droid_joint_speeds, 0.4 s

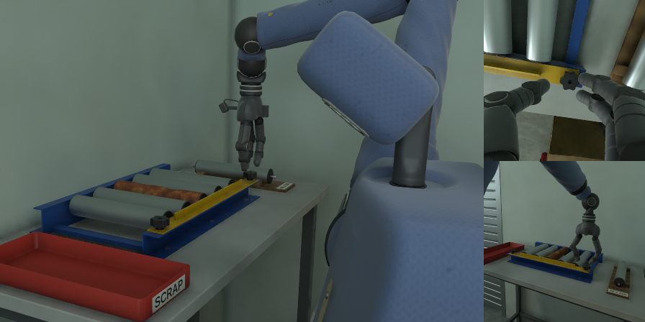R joints 16 144 -29 112 -64 44 -164, 396 -737 112, 0 0 -100, -9 -100 0, 42, tips 0 -34 176, 15 31 178, -15 31 178. Torso joints 368. Base. Camera 118 647 416, 20 -96 -21, -98 -22 3

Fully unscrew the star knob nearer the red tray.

[0.07, -0.09, 0.32, 0.18, -0.20, -0.02, 1.63, 0.71, 0.000, 0.000, 0.000, 0.000, 0.002, 0.000, 0.000, 0.000, 0.000, 0.000, 0.000, 0.000, 0.000]
